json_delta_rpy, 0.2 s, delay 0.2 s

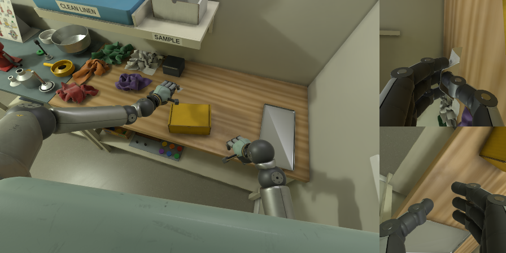R 445 -146 136, 40 11 -91, 73 56 39, 25, tips 0 -22 145, 23 21 146, 0 21 146, -23 21 147. L 725 181 181, 87 -32 -37, -35 12 -93, 0, tips 0 6 144, 23 -1 144, 0 -6 147, -23 0 144. Base. Head 8 59. Camera 116 8 838, 51 8 -86, 15 -99 0

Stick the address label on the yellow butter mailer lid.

{"right": {"position": {"x": 2.2, "y": 1.1, "z": -0.9}}, "left": {"position": {"x": 2.3, "y": 1.2, "z": -1.9}, "index": {"index_x": 0.0, "index_y": 1.2, "index_z": 0.4}}, "base": {"forward": 1.3, "left": 0.6, "turn_left": 0.0}}
